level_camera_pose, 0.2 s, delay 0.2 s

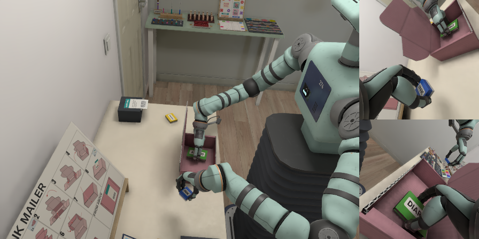R 134 881 824, -1 100 -2, -20 -2 -98, 51, tips 13 6 105, 17 69 105, 4 69 105. L 68 781 547, -20 97 -11, 61 4 -79, 30, tips 13 -15 104, 17 -58 105, 3 -58 105. Base. Camera 907, 4 64 77, 100 -6 0
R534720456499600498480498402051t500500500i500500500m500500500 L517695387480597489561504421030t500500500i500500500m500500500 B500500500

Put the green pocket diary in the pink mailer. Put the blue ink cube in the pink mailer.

R533722456499600498479498402036t500517498i500490499m500494499 L517695387480597489561504421015t501483496i499511497m500506498
